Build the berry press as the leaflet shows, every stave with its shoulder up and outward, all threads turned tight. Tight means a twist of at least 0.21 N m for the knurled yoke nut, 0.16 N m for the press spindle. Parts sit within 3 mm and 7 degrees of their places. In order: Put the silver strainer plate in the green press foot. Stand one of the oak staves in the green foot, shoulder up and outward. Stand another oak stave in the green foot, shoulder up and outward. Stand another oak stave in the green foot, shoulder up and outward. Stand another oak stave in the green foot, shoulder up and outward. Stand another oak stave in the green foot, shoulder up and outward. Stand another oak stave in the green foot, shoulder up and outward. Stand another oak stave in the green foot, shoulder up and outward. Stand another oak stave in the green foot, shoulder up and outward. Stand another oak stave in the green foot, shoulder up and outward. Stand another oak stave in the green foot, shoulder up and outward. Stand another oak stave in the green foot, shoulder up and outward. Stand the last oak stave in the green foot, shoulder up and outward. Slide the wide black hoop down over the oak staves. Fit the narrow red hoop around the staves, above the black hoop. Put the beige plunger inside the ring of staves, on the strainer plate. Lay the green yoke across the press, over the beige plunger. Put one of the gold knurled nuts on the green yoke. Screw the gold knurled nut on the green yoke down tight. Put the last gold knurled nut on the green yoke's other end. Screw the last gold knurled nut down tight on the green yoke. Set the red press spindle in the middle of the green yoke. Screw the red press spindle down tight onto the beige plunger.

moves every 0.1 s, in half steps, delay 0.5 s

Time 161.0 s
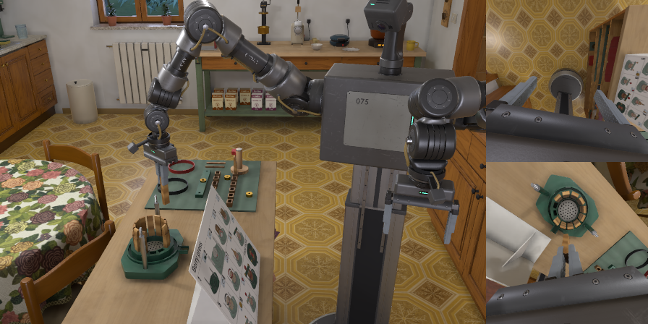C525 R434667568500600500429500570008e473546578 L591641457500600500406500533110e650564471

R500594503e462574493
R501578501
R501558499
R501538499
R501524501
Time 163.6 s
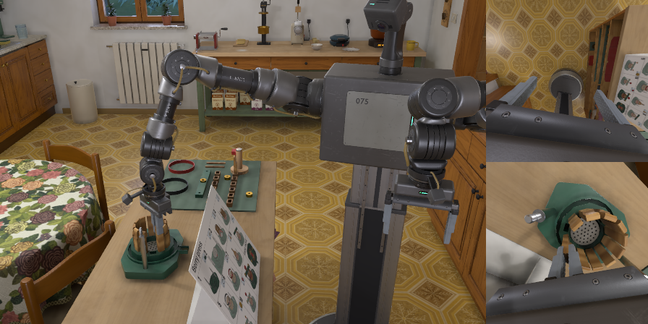C525 R432703557500600500433500574008e455578578 L591641457500600500406500533110e650564471

hold
hold
R500490500
R500480500
R500460500
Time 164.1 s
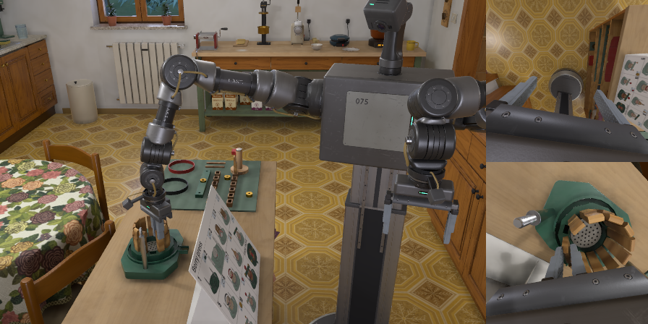C525 R432707557500600500433500574017e454581580 L591641457500600500406500533110e650564471

R501444499
R501434499
R503438500
R501452501e515462505
R499472501
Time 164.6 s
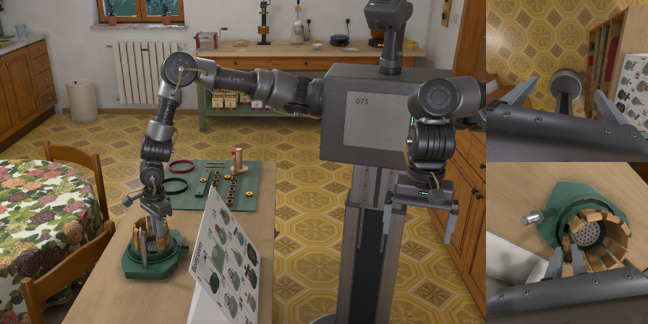C525 R432703557500600500433500574017e455578581 L591641457500600500406500533110e650564471

R499488499
hold
R500500500
hold
R501498499
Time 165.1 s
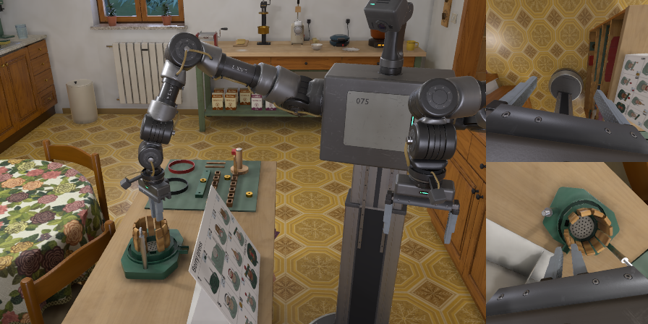C525 R432689557500600500433500574017e458567584 L592641457500600500406500533110e650564471

R502498493 B500500498
R502500490500498500500 L496500501 B500500494
R502500487 L489500502500502500500 B500500490
R504500486500498500500 L481500503500504500500 B500500486
R504500480500496500500 L481500503500504500500 B500500483
R505500472500496500500 L486500505500504500500 B500500480
